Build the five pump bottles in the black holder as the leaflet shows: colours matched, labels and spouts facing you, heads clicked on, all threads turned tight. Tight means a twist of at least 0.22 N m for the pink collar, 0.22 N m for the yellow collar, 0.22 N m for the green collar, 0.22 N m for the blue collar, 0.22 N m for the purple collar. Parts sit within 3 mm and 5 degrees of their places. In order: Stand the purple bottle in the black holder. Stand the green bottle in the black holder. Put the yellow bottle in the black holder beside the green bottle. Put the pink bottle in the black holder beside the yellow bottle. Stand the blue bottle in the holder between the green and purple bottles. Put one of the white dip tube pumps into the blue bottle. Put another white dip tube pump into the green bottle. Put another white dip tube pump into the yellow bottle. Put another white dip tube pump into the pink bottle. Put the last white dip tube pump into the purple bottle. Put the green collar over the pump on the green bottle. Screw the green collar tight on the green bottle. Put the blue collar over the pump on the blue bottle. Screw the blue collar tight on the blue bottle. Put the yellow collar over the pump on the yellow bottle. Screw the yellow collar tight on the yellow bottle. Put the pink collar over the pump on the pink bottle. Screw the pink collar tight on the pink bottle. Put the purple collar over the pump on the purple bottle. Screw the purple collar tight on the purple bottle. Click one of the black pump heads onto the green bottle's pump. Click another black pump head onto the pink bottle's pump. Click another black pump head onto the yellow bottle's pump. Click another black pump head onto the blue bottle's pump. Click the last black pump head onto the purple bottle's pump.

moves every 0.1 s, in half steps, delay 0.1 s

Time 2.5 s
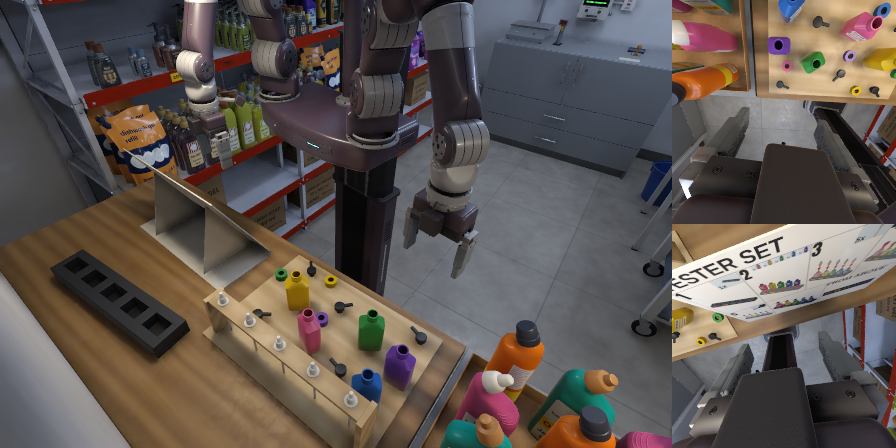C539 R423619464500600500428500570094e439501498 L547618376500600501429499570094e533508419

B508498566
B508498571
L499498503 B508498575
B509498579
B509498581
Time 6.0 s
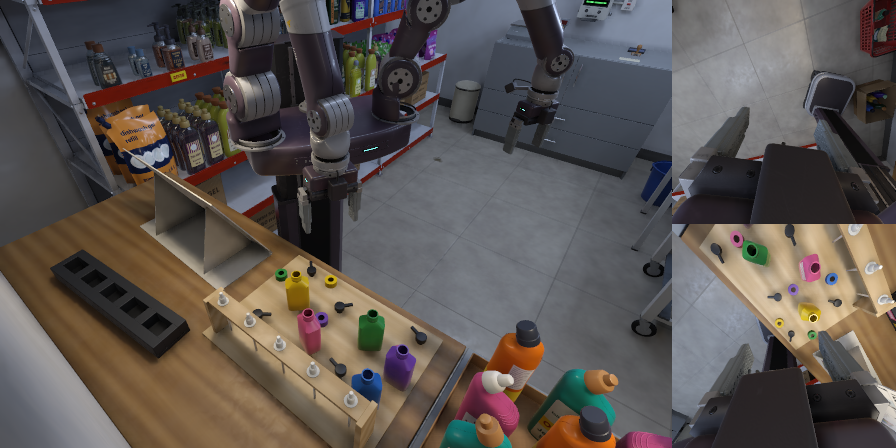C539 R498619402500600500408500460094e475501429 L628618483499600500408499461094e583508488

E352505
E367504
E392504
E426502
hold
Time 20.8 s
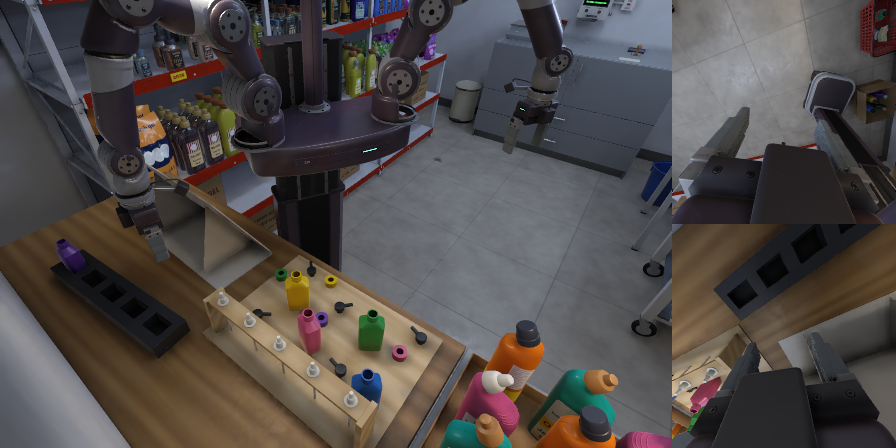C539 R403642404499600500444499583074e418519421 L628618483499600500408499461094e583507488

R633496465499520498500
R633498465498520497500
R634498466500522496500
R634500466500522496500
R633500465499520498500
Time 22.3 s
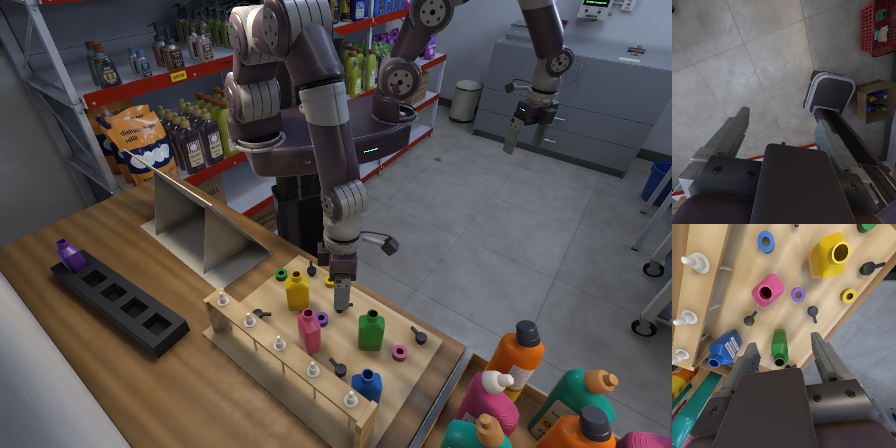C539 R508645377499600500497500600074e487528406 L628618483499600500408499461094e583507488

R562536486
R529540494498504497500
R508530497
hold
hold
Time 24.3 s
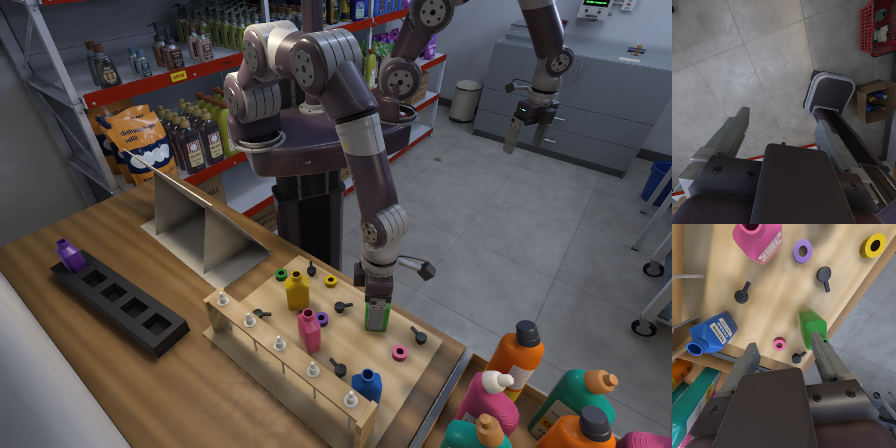C539 R522654374500600499504501600074e496539403 L628618483499600500408499461094e583507488

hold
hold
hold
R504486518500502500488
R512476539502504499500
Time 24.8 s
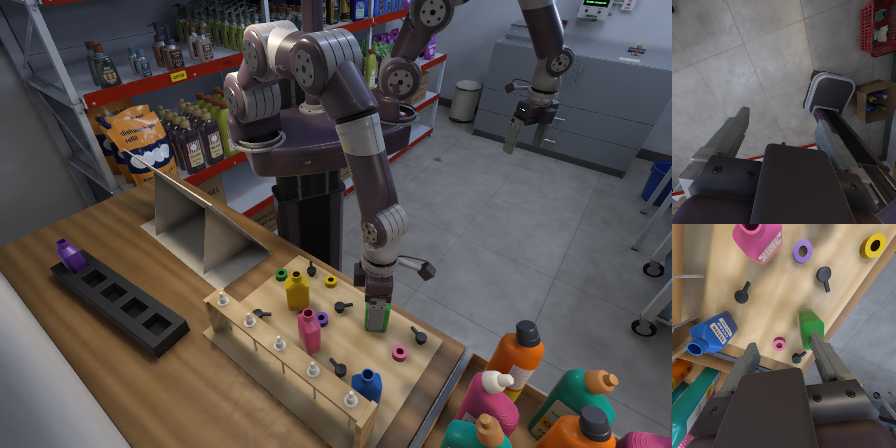C539 R522654374500600499504501600074e496539403 L628618483499600500408499461094e583507488

R517476555502506499500
R518486559500506500500
R511508540500504500500
R503526517
R499524503
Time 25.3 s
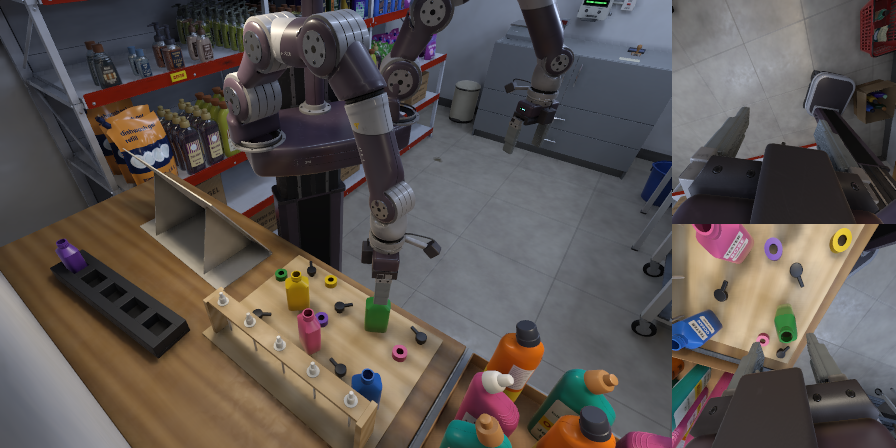C539 R526651386500600499509501600062e499535410 L628618483499600500408499461094e583507488

hold
hold
hold
hold
hold
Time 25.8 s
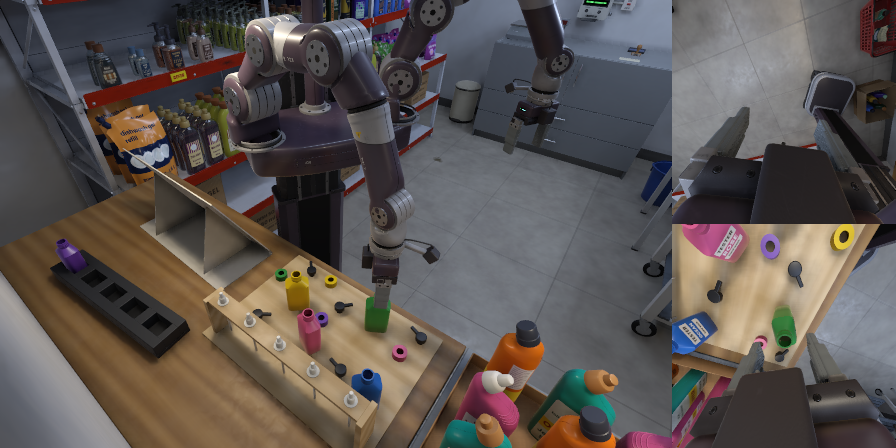C539 R526654386500600500509500600062e500537410 L628618483499600500408499461094e583507488

hold
R496516500500502500500
R495536503
R495554503
R497564502
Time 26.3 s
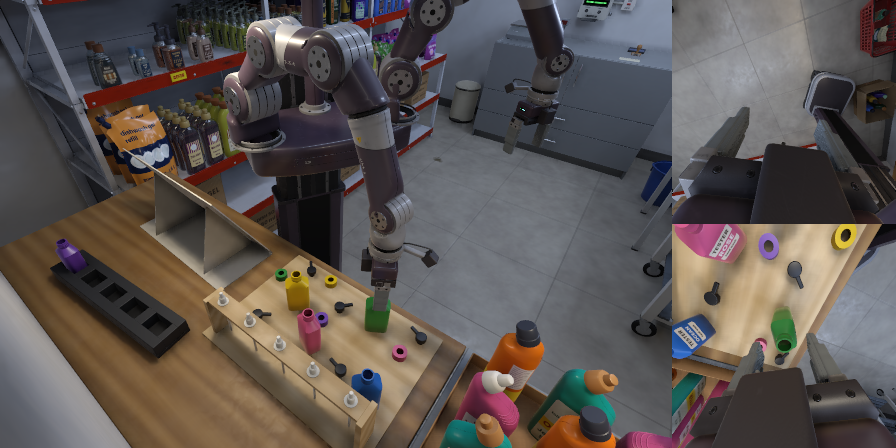C539 R526658386500600500509500600062e501540409 L628618483499600500408499461094e583507488

R497554502
R498536501
R498518501
hold
hold
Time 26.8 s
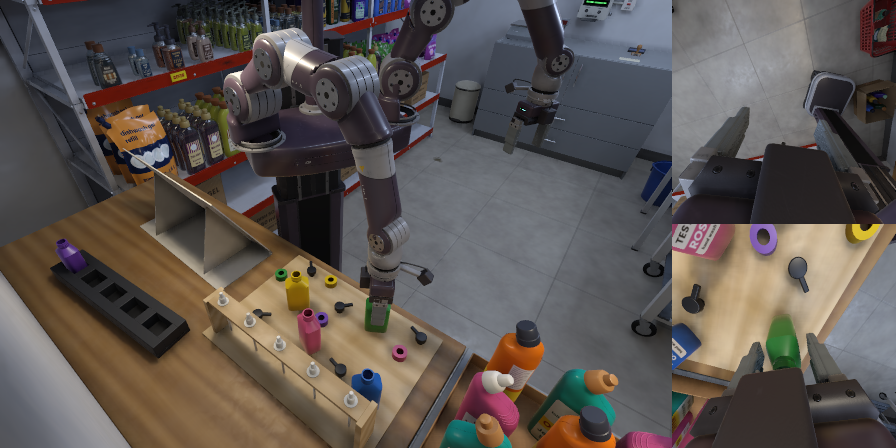C539 R526670386500600500509500600062e503550406 L628618483499600500408499461094e583507488

hold
hold
R498498501500500500460
R498498501500500500460
R498498501500500500460
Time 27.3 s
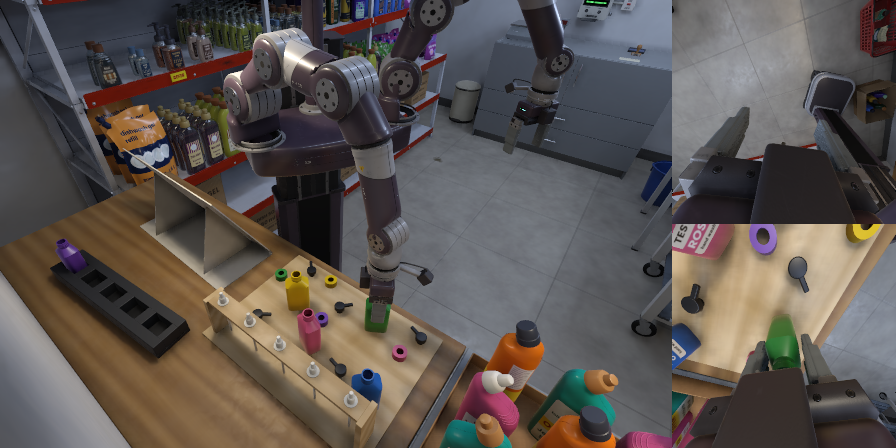C539 R526670386500600500509500600038e503550406 L628618483499600500408499461094e583507488

R497498502500500500490
R496486500500500500490
R494462501500502500490
R472440503
R435428509502504499500
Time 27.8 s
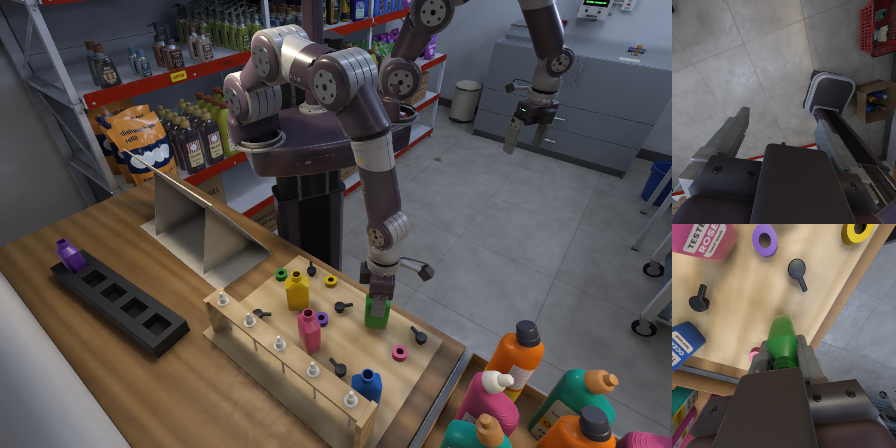C539 R525665386500600500510500599036e503547407 L628618483499600500408499461094e583507488

R404428512502506499500
R384432513501508502500
R372440513502508503500
R368446511502508503500
R365456510501508502500
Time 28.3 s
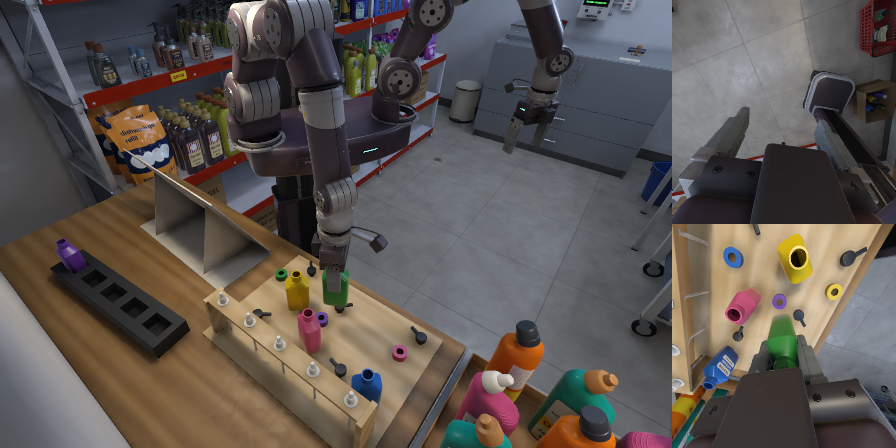C539 R498648388501600500516500599036e485527409 L628618483499600500408499461094e583507488

R362472512501508502500
R360488521501510502500
R359500531500512504500
R360506539500514504500
R363510545501514502500
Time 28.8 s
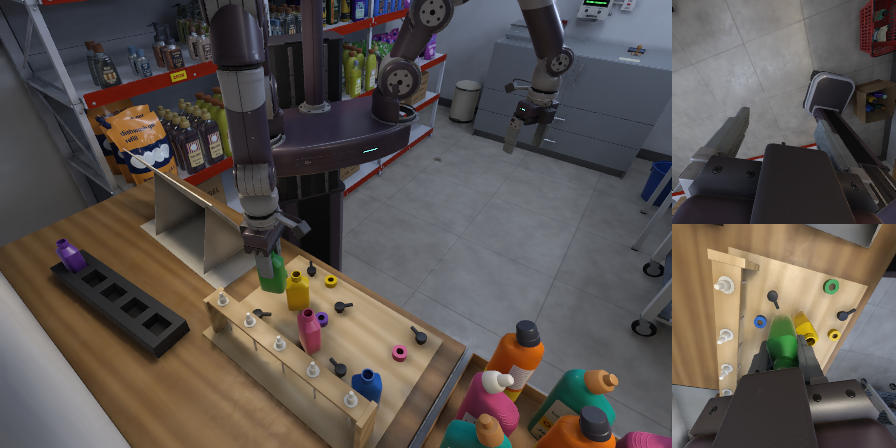C539 R463643392501600500525500597036e461518409 L628618483499600500408499461094e583507488

R365510544501512502500e399506515
R362510538501510502500e399512527 Le496500500
R359512531501510502500
R359508514501510502500
R358508506502512503500
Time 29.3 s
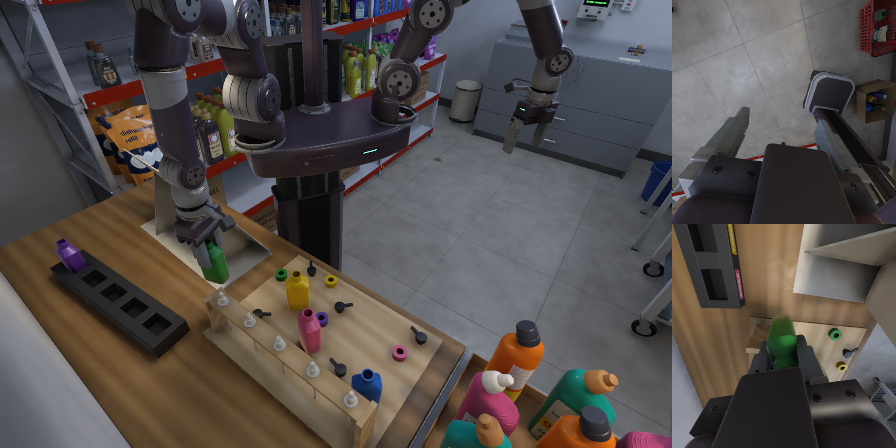C539 R427646400502600500536500593036e435520414 L628618483499600500408499461094e583508488

R356508502502514503500
R356508502500514504500
R356506502499514503500
R357508504501512502500
R358510506502510503500
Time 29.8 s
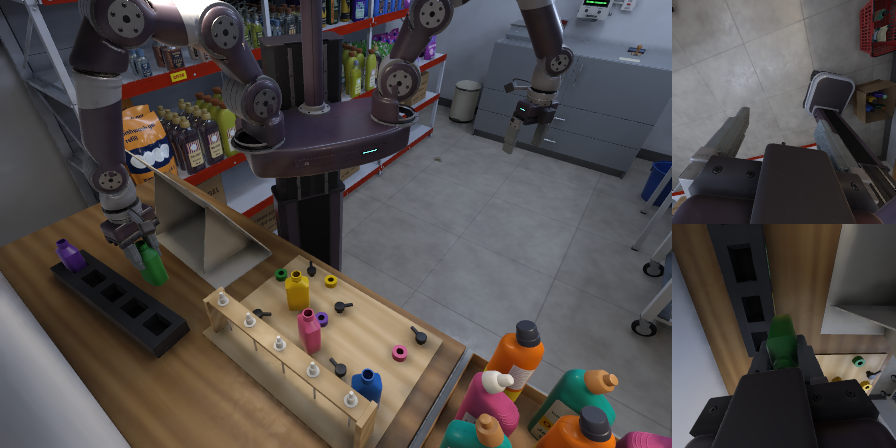C539 R390648400502600500547500588036e412526420 L628618483499600500408499461094e583508488

R369516505500510504500
R388526506499510503500
R420534504
R457540503
R485534502
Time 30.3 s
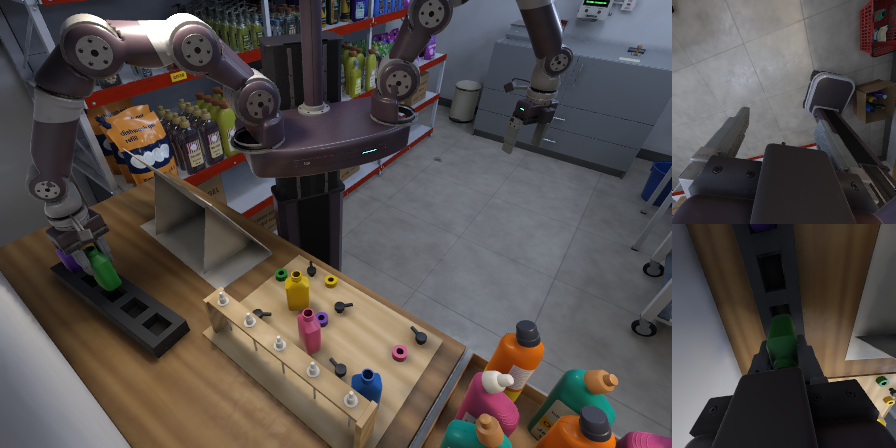C539 R362654401501600500553499585036e396539423 L628617483499600500408499461094e583508488

R498518501
hold
hold
R501498502500502500500
hold
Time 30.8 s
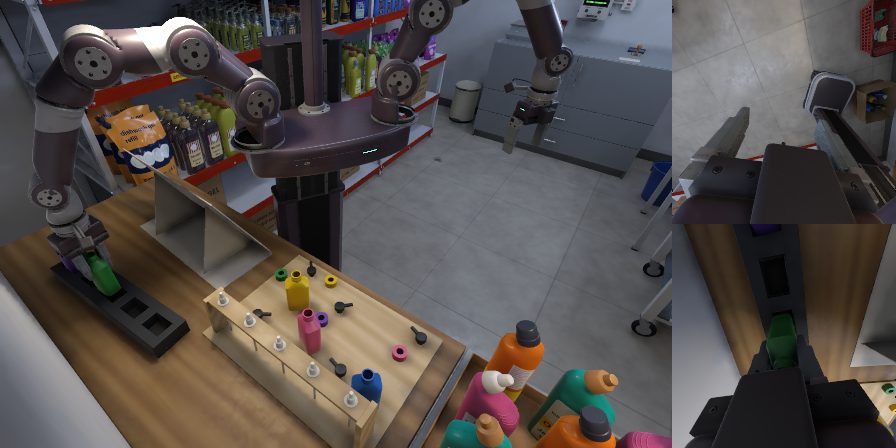C539 R361658401500600500553500585036e394543422 L628618483499600500408499461094e583508488

hold
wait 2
R503500501
R504500500
hold
hold
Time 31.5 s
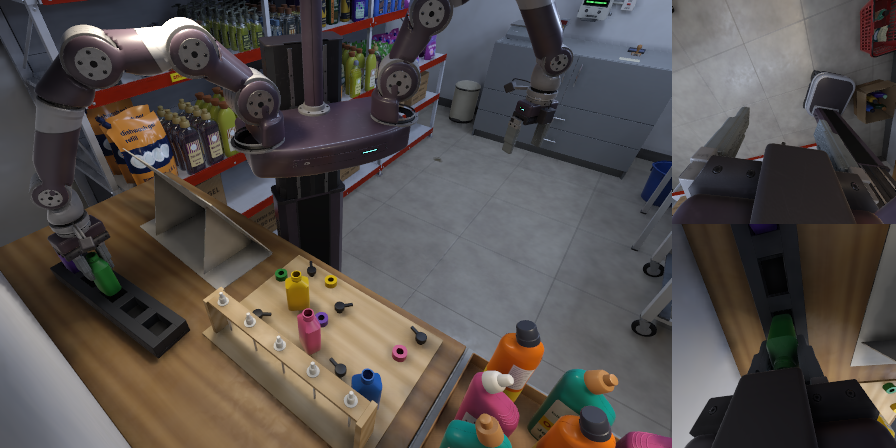C539 R361658401500600500554500584036e394543422 L628618483499600500408499461094e583508488

hold
R503510501
R503524501500498500500
R503538501
R503544501
R501540502
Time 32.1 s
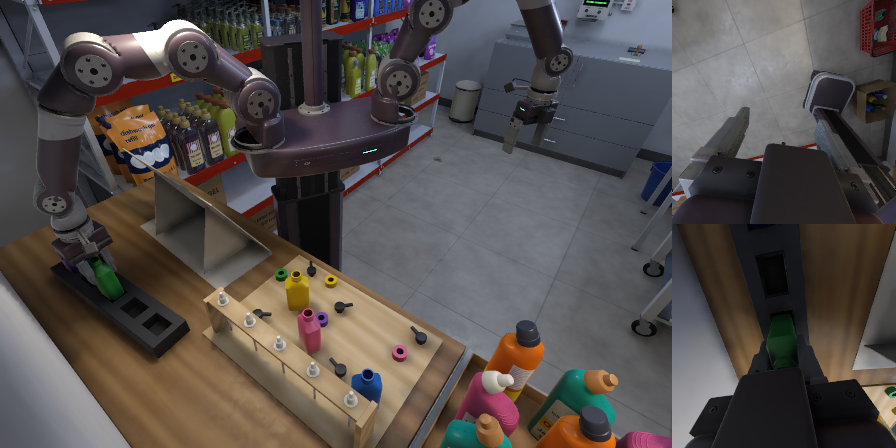C539 R362663401501600500553499585036e393547421 L628618483499600500408499461094e583508488

R503530501
R503514501
hold
hold
R503500501500500500500
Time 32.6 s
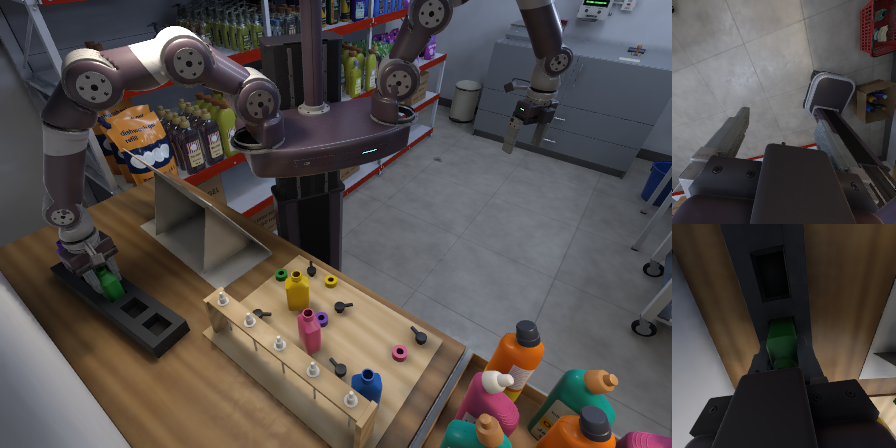C539 R362669401500600500553500585036e391552420 L628618483499600500408499461094e583508488

R503500501500500500526
hold
hold
R500498500
R500494500
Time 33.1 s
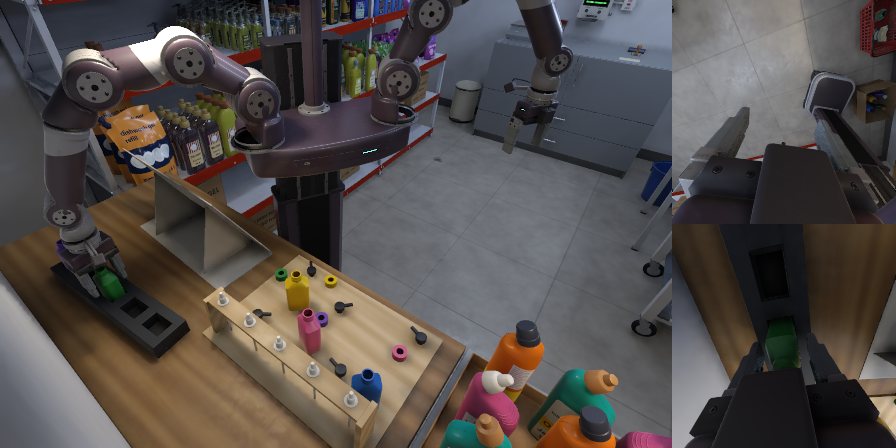C539 R362670401500600500553500585062e391552420 L628618483499600500408499461094e583508488

R500478500
R500458500
R500432500
R506416501
R523422500500496500500
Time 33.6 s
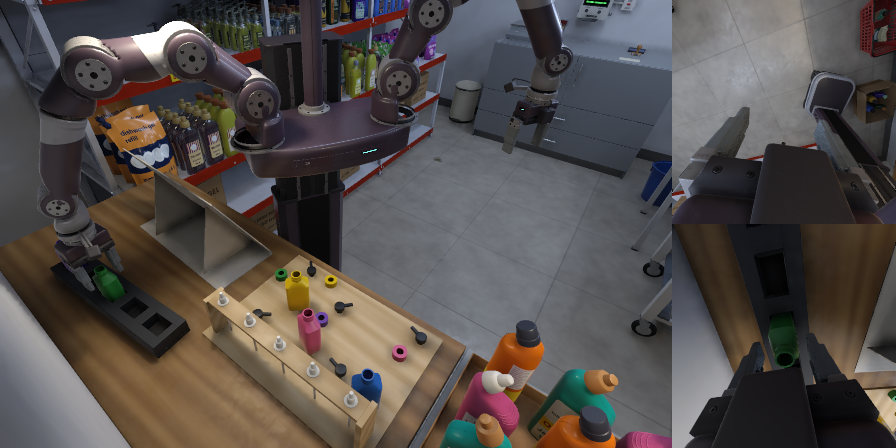C539 R362661401500600500553500585062e393545421 L628618483499600500408499461094e583508488

R549438496502492499500
R588458490502484499500
R618474486502478499500
R634482485499476498500
R638488488501476497500
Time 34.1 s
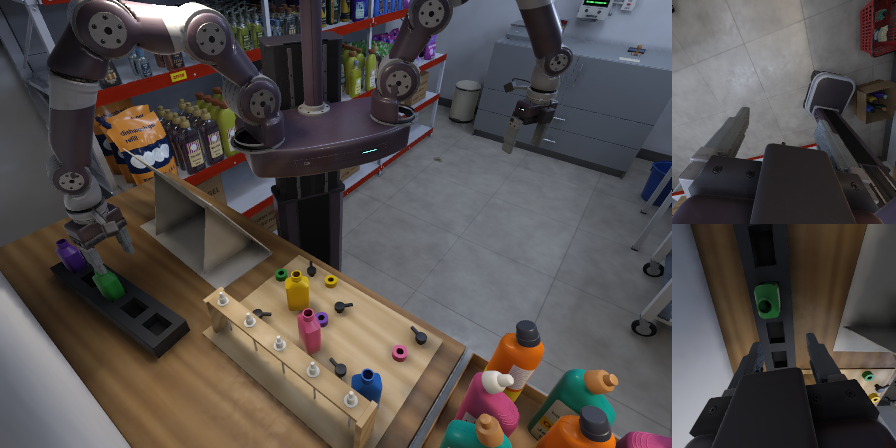C539 R379647399499600500544500590062e406529421 L628618483499600500408499461094e583508488

R640490491501476497500
R638492492501476497500
R638494495499476498500
R637498498499474498500
R639498501501474497500
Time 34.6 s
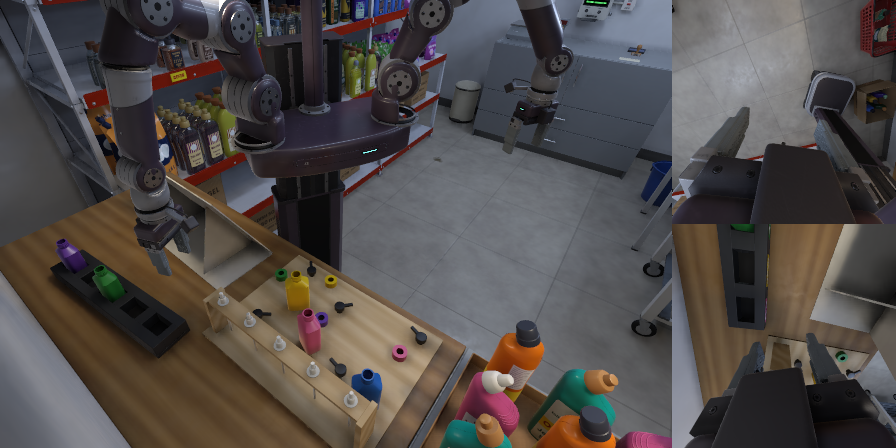C539 R415645397499600500524500597062e426521416 L628618483499600500408499461094e583508488

R640500503501476497500
R639500504501476497500
R638502507501476497500
R638506511500476496500
R634510516500476496500
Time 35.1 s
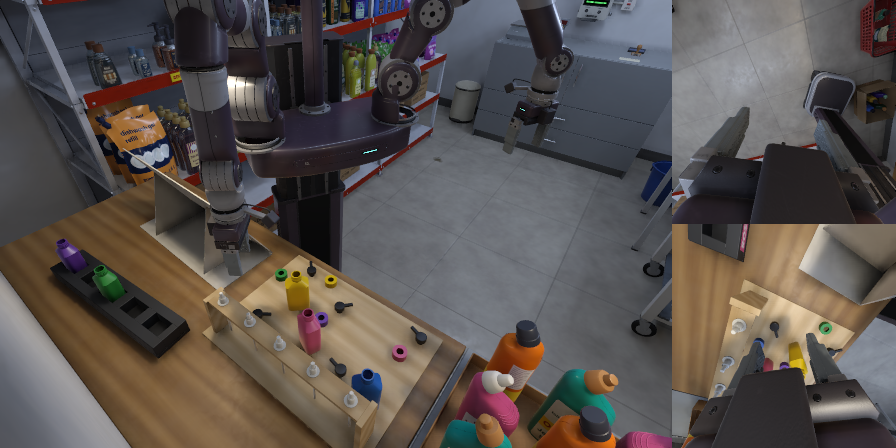C539 R451645397498600500501500600062e452519412 L628618483499600500408499461094e583508488

R617518517501482497500e590518505 Le500498500
R593524513499486498500e570528518 Le500498500
R556532508499492498500
R522536505
R504526502
